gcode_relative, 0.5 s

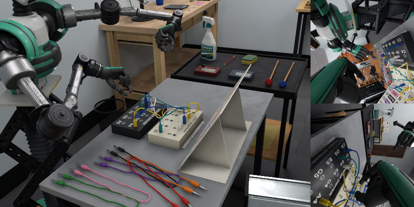R 386 -11 972, 64 -38 -67, 51 86 -1, 8, tips 15 30 124, 16 63 126, 6 44 74, -10 40 66, -21 39 60. L 563 203 1074, 26 -86 -43, 95 30 -1, 8, tips 15 -30 124, 15 -63 125, 6 -43 74, -10 -40 66, -22 -39 59. Base. Camera 580 -1249 1550, -6 89 -46, 100 3 -7

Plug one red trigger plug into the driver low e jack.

T1 G91 G1 X44.4 Y-102.5 Z-20.0 A3.9 B6.3 C-5.7 S8.6
T2 G91 G1 X0.0 Y0.0 Z0.0 A0.0 B0.0 C0.0 S8.5
